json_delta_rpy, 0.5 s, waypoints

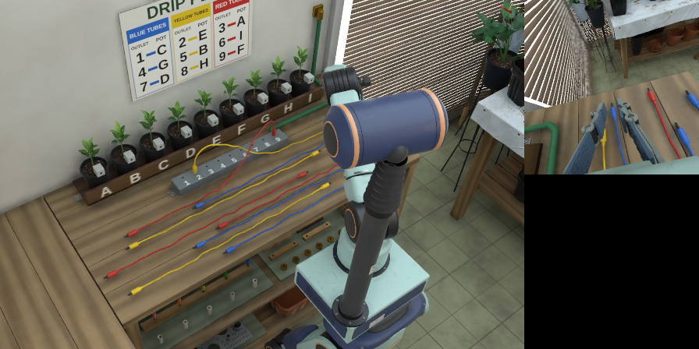R 545 -499 73, 2 -65 -76, -100 -2 -1, 25. Base. Camera -536 780 1486, 54 -41 -73, -58 -82 4

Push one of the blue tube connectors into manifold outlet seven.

{"arm": {"position": {"x": 5.3, "y": 5.5, "z": -51.6}, "rotation": {"roll": -4.7, "pitch": 0.6, "yaw": -1.0}}, "base": {"forward": -0.1, "left": 0.2, "turn_left": 0.0}}
